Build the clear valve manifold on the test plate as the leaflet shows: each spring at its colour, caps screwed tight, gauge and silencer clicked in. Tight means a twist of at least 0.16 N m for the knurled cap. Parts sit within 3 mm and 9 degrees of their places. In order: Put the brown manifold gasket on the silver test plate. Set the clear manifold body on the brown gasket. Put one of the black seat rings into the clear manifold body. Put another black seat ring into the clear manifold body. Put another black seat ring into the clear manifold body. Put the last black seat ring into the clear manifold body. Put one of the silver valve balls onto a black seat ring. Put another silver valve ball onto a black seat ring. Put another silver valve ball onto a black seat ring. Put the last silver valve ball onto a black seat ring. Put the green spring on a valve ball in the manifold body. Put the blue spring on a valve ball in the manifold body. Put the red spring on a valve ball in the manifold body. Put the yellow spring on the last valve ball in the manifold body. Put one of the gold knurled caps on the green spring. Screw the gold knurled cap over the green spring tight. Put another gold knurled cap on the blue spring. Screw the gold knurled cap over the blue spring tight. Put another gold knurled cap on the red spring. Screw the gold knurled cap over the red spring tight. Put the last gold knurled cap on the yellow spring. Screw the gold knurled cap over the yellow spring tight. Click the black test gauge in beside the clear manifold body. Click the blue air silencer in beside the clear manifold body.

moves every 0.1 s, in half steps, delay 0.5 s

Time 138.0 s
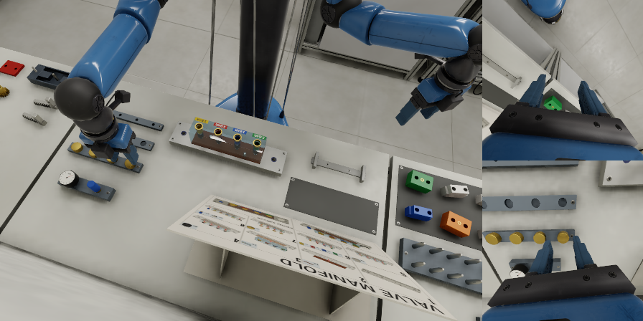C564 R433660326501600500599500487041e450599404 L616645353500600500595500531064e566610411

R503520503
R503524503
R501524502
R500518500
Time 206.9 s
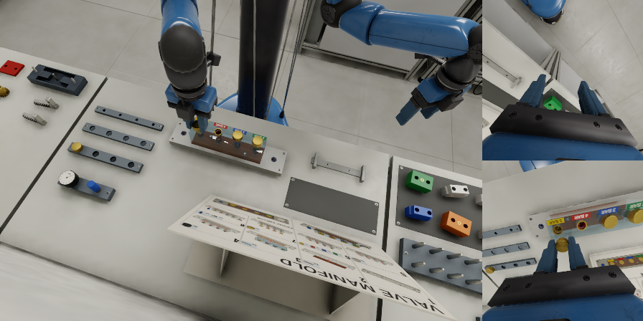C564 R482643342500600500596500472025e465605418 L616645354500600500595500531064e566610411

hold
R498502501
hold
hold
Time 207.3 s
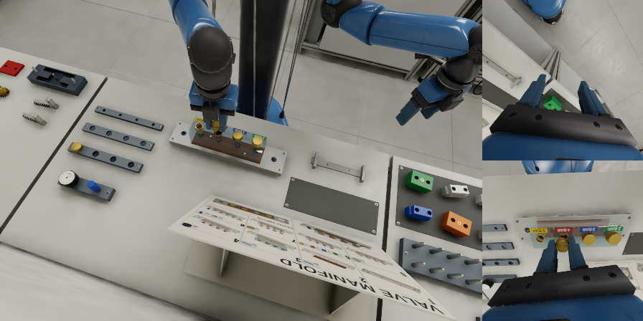C564 R491646343500600500599500487025e468605417 L616645354500600500595500531064e566610411

R500504500
R500510500
R500512500
R500510500
R501506502
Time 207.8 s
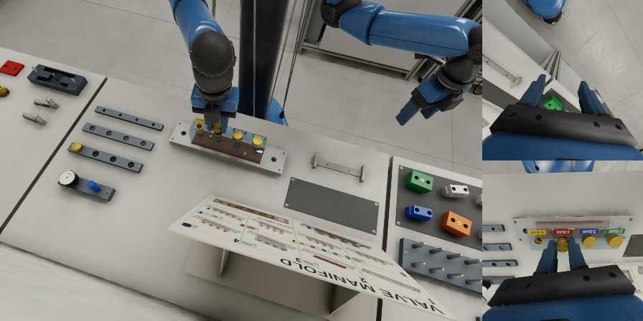C564 R491647343500600500599500487025e468605418 L616645354500600500595500531064e566610411

hold
hold
R501502502500540500500
R501502502500580500500
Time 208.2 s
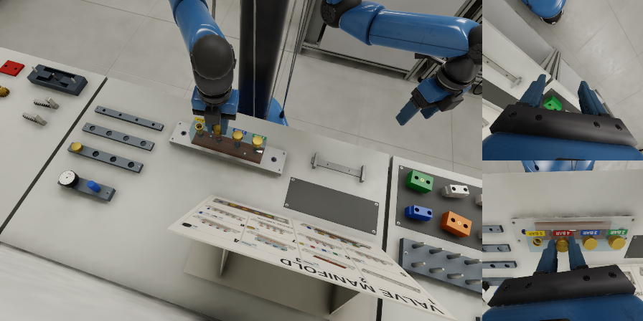C564 R491649343500600500599500487025e468605418 L616645354500600500595500531064e566610411

R501502502499594498500
R501502502499594498500
R500502500500594500500
R500502500500594500500
R501502502499596498500
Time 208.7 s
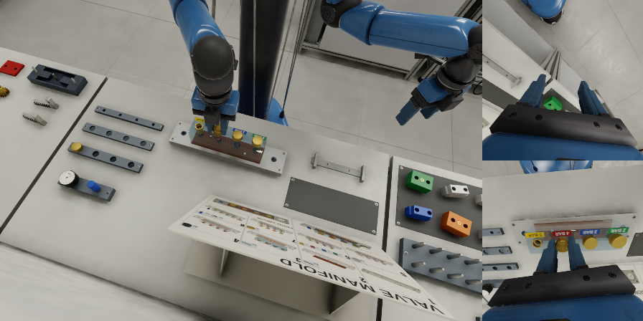C564 R491649343500600500597500475025e468605418 L616645354500600500595500531064e566610411

R501502502499596498500
R500502500500594500500
R501502502500594500500
R501502502500594500500
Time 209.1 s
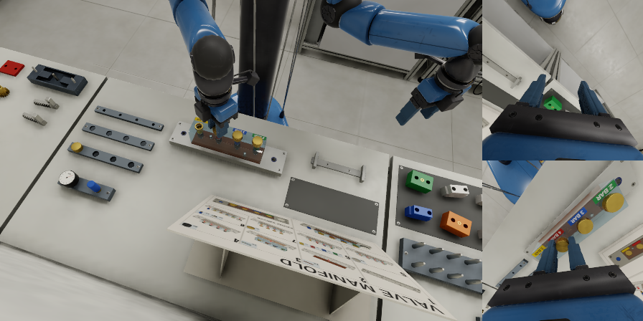C564 R491649343500600500557500418025e468605418 L616645354500600500595500531064e566610411

R500502500500594500500
R500502500500594500500
R501502502500588500500
R501502502500556500500
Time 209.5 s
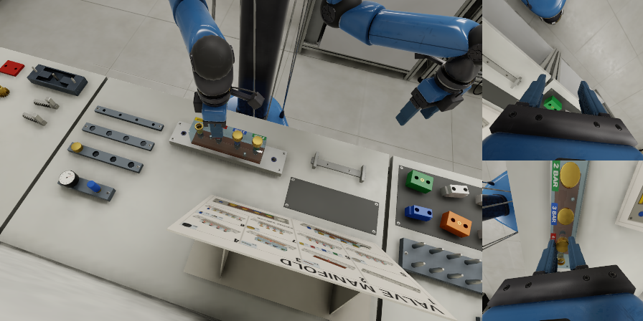C564 R491649343500600500489500401025e468605418 L616645354500600500595500531064e566610411

hold
hold
hold
R500502500500500500510
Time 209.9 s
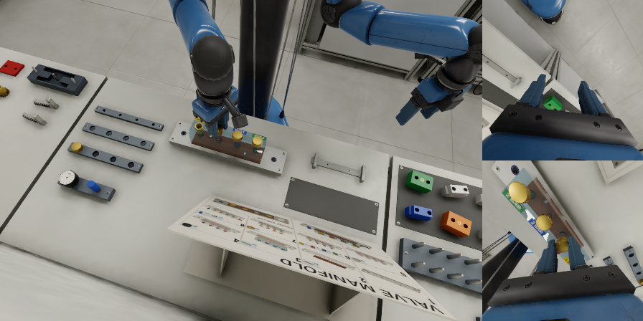C564 R491649343500600500426500432025e468605418 L616645354500600500595500531064e566610411

hold
hold
hold
hold
hold
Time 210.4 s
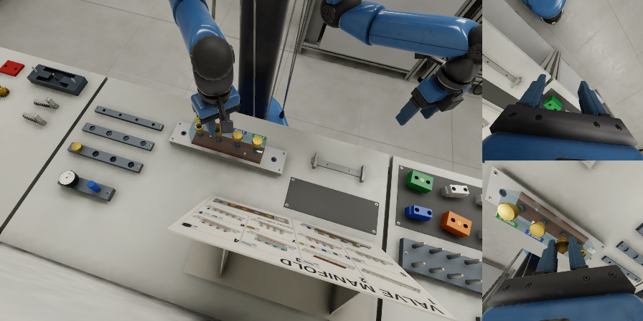C564 R491649343500600500412500453025e468605418 L616645354500600500595500531064e566610411

R501498502500474500500
R501498502500430500500
R500500500500400500500
R500500500500392500500
R500500500500392500500
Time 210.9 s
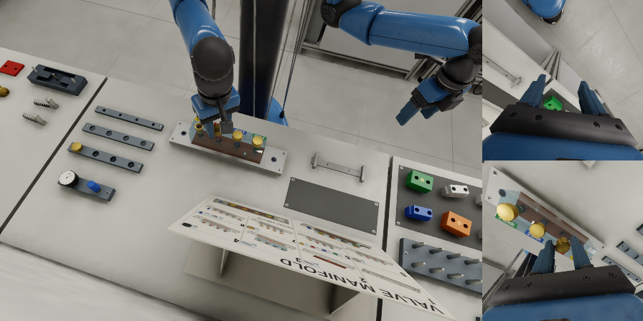C564 R491650343500600500412500453035e468605418 L616645354500600500595500531064e566610411

R500498500500392500500
R498498501500390500500
R498500501500390500500
R500500500500392500500
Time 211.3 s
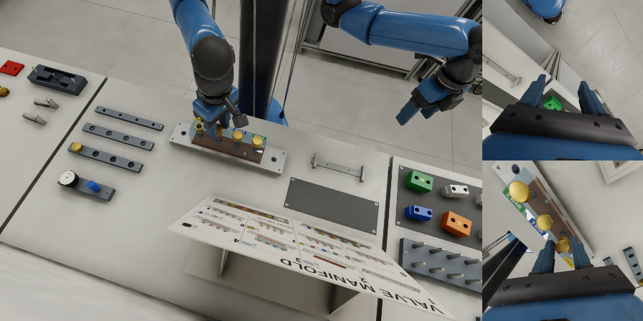C564 R492650343500600500441500419035e468605418 L616645354500600500595500531064e566610411

R500500500500392500500
R500500500500390500500
R501500502500390500500
R501498502500392500500
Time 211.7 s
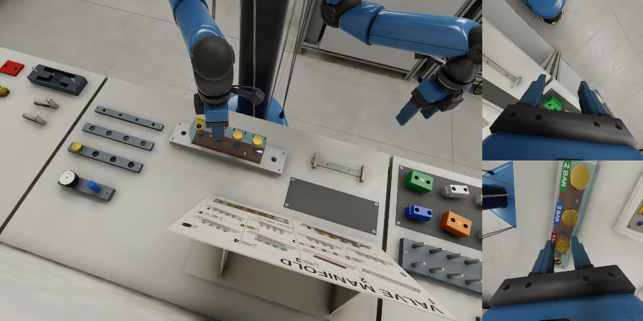C564 R491649343500600500520500402035e468605418 L616645354500600500595500531064e566610411

R500498500500392500500
R500500500500390500500
R500500500501390502500
R500500500501392502500
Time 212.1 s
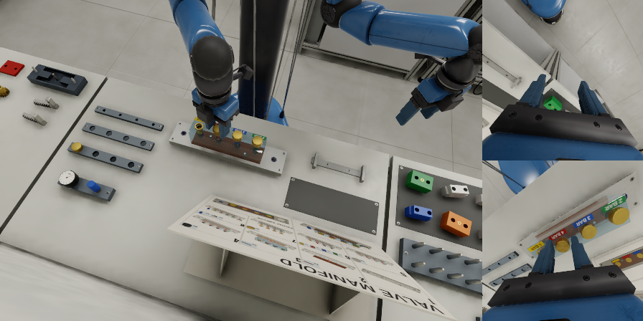C564 R491650343500600500586500449035e468605418 L616645354500600500595500531064e566610411

R500498500500392500500
R500498500500390500500
R500500500500390500500
R500500500500392500500
